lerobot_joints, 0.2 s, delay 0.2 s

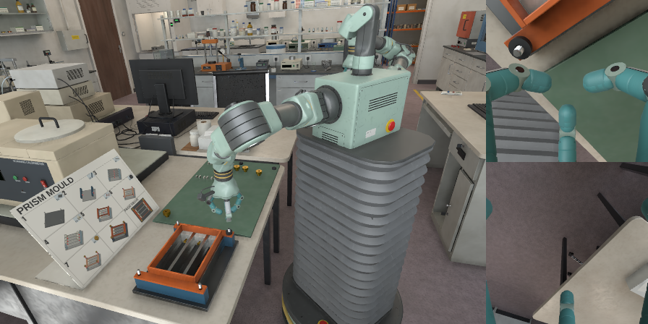R joints 107 66 -65 134 -114 147 153, 284 -300 372, 0 0 -100, 72 70 0, 142, tips 0 -82 147, 71 41 147, -71 41 147. L joints 64 120 -102 136 -126 67 40, 126 496 92, 1 1 -100, 80 60 1, 33, tips 0 25 132, 21 -12 132, -21 -12 132. Torso joints 349. Base. Camera -598 861 692, 76 -47 -44, -55 -84 -6
{"right_j1.pos": 107.2, "right_j2.pos": 65.8, "right_j3.pos": -65.0, "right_j4.pos": 133.9, "right_j5.pos": -114.3, "right_j6.pos": 147.5, "right_j7.pos": 153.1, "right_grip.pos": 100, "right_thumb_x.pos": 0.0, "right_thumb_y.pos": -81.8, "right_thumb_z.pos": 146.7, "right_index_x.pos": 70.7, "right_index_y.pos": 40.8, "right_index_z.pos": 146.7, "right_middle_x.pos": -70.7, "right_middle_y.pos": 40.8, "right_middle_z.pos": 146.7, "left_j1.pos": 64.2, "left_j2.pos": 119.5, "left_j3.pos": -101.6, "left_j4.pos": 136.4, "left_j5.pos": -126.2, "left_j6.pos": 67.3, "left_j7.pos": 39.7, "left_grip.pos": 23, "left_thumb_x.pos": 0.0, "left_thumb_y.pos": 25.0, "left_thumb_z.pos": 132.1, "left_index_x.pos": 21.2, "left_index_y.pos": -12.2, "left_index_z.pos": 132.3, "left_middle_x.pos": -21.5, "left_middle_y.pos": -11.8, "left_middle_z.pos": 132.1, "t1.pos": 349.1, "forward.pos": 0.0, "left.pos": 0.0, "turn_left.pos": 0.0}

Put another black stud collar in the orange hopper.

{"right_j1.pos": 107.4, "right_j2.pos": 65.8, "right_j3.pos": -64.9, "right_j4.pos": 134.0, "right_j5.pos": -114.1, "right_j6.pos": 147.6, "right_j7.pos": 153.1, "right_grip.pos": 100, "right_thumb_x.pos": 0.0, "right_thumb_y.pos": -81.8, "right_thumb_z.pos": 146.7, "right_index_x.pos": 70.7, "right_index_y.pos": 40.8, "right_index_z.pos": 146.8, "right_middle_x.pos": -70.7, "right_middle_y.pos": 40.8, "right_middle_z.pos": 146.8, "left_j1.pos": 66.1, "left_j2.pos": 96.5, "left_j3.pos": -92.8, "left_j4.pos": 134.9, "left_j5.pos": -131.8, "left_j6.pos": 82.4, "left_j7.pos": 58.6, "left_grip.pos": 24, "left_thumb_x.pos": 0.0, "left_thumb_y.pos": 24.6, "left_thumb_z.pos": 132.1, "left_index_x.pos": 21.8, "left_index_y.pos": -12.3, "left_index_z.pos": 132.9, "left_middle_x.pos": -22.0, "left_middle_y.pos": -12.1, "left_middle_z.pos": 132.0, "t1.pos": 348.4, "forward.pos": 0.0, "left.pos": 0.0, "turn_left.pos": 0.0}
